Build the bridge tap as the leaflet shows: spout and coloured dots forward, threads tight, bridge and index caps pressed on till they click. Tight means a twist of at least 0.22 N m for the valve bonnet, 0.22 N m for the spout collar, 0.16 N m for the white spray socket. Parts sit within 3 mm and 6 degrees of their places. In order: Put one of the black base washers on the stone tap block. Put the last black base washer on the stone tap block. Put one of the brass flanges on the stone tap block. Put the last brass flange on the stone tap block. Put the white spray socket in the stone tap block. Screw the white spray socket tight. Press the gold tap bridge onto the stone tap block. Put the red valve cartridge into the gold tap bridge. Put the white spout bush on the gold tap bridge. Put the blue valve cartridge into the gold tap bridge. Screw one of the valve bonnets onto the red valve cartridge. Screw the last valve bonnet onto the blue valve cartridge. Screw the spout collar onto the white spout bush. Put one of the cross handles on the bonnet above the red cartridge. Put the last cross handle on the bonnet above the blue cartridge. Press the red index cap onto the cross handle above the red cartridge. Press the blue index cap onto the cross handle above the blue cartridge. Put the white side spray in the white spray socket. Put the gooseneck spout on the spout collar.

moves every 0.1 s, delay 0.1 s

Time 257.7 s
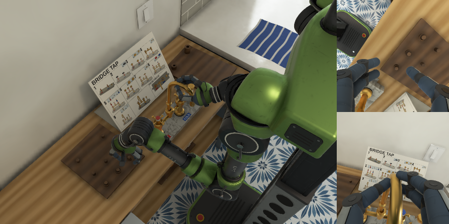C556 R510730434424526559551467580005t500490644i512514646m488510645e635751437 L459775378500600500400500509046t500532645i512469647m488470646e550752345

R501501498500507499500
R501501498500506499500
R501502498500504500500
R501504499
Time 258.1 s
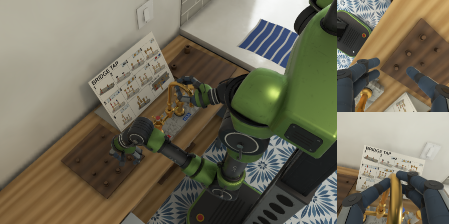C556 R510731434429527565556467576005t500490644i512514646m488510645e631751436 L459775378500600500400500509046t500532645i512469647m488470646e550752345

R502506500i500475487m500488495
R502509500
R502512500
R501516499
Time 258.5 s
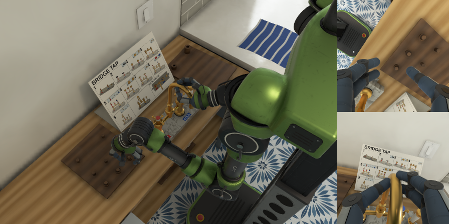C556 R510734434429527565557467575005t500490644i512514646m488510645e633751437 L459775378500600500400500509046t500532645i512469647m488470646e550752345

R501518499
R502518499
R502515499
R502511499
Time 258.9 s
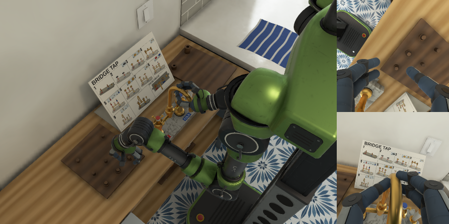C556 R510740434429527566557467575005t500490644i512514646m488510645e636750438 L459775378500600500400500509046t500532645i512469647m488470646e550752345

R501506499
hold
hold
hold
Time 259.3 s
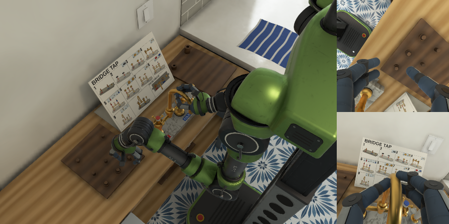C556 R510742434429527566557467575005t500490644i512514646m488510645e636750438 L459775378500600500400500509046t500532645i512469647m488470646e550752345

Rt500515493i500480491m500491497
R502498500t500505498i500493497m500497499
R502497500t500499500i500501500m500501500
R502495500t500498500i500502500m500502500
R502486499t500498500i500503500m500504500
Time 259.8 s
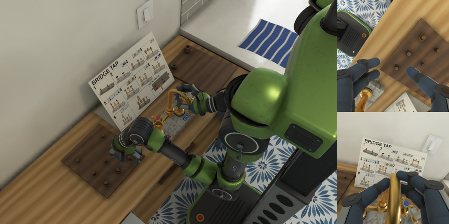C556 R510742434429527565557467575009t500487644i512516647m488511646e636750438 L459775378500600500400500509046t500532645i512469647m488470646e550752345

R502476500t500497500i500504500m500505500
R502466503t500487500i500512500m500515500
R504463509t500485500i500510500m500516500
R508472526t500489500i500507500m500512500
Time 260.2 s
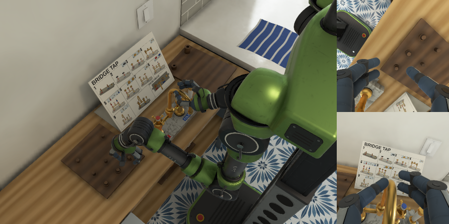C556 R511732435429527565557467575031t500476645i512524646m488523646e633751437 L459775378500600500400500509046t500532645i512469647m488470646e550752345

R512485544m500504500
R516496557501501500500
R517499560t500501501m500499501
R517500559
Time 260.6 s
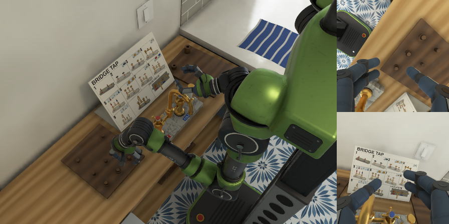C556 R515728453429527566557466575039t500471645i512527646m488527646e640750433 L459775378500600500400500509046t500532645i512469647m488470646e550752345

R516502555
R512510540
R507516523
R503515509
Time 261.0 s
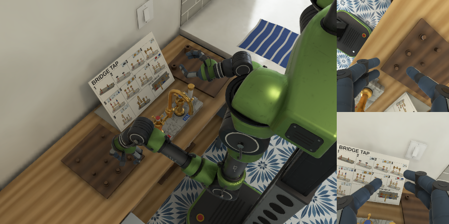C556 R519731468429526566557466575038t500472646i512527646m488527647e643748425 L459775378500600500400500509046t500532645i512469647m488470646e550752345

hold
hold
hold
hold
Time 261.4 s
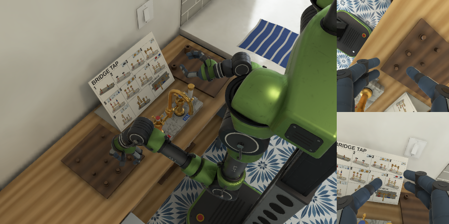C556 R519733469430526566557466575038t500472646i512527646m488527647e644748424 L459775378500600500400500509046t500532645i512469647m488470646e550752345

hold
hold
hold
hold
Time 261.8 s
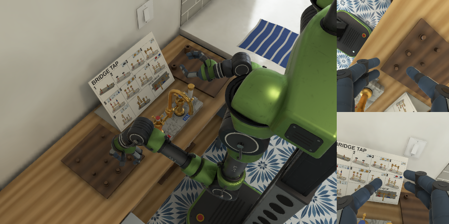C556 R519733469430526566557466575038t500472646i512527646m488527647e644748424 L459775378500600500400500509046t500532645i512469647m488470646e550752345

hold
hold
hold
hold
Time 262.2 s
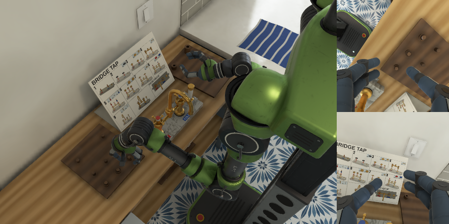C556 R519733469430526566557466575038t500472646i512527646m488527647e644748424 L459775378500600500400500509046t500532645i512469647m488470646e550752345

done
